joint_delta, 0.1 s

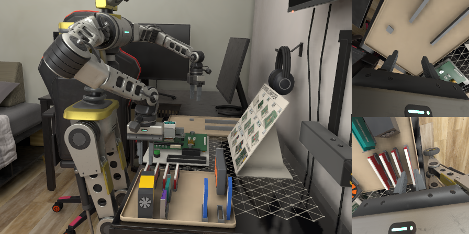R joints 24 80 -68 132 52 -66 148, 236 -303 836, 0 0 -100, -100 1 0, 21. L joints 90 76 -112 105 -96 69 -123, 381 392 911, 0 0 -100, 47 -88 0, 62. Torso joints 478. Base. Camera 392 -1267 1228, -6 97 -25, 100 7 2

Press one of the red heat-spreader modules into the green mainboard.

R496493496494491502501500 B500500500
